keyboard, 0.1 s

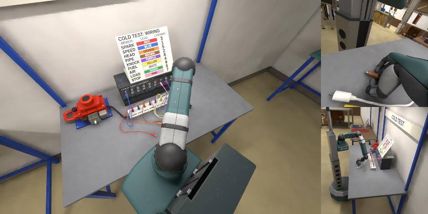R 127 854 441, 29 93 -21, -60 1 -80, 12, tips 17 28 106, 17 67 107, 6 44 74. Base. Head -46 54. Camera 850, 0 81 59, 100 0 0

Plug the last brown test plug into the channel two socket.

> r1 x6
